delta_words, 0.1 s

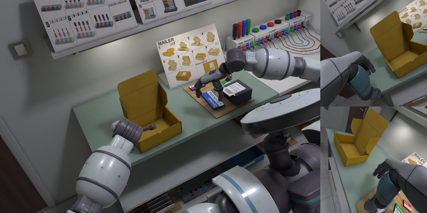R 152 931 1156, 0 100 0, -89 0 45, 92, tips 21 2 153, 30 114 155, 6 114 155. L -246 883 829, -8 99 14, 50 16 -85, 59, tips 22 -18 153, 30 -98 155, 6 -98 155. Base. Camera 1879, -7 64 76, 99 11 0

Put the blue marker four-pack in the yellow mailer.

R right 5 down 2 away 32 ccw 10 open 1t500500500i500500500m500500500 L right 0 open 1t500501500i500500500m500500500 B500500500
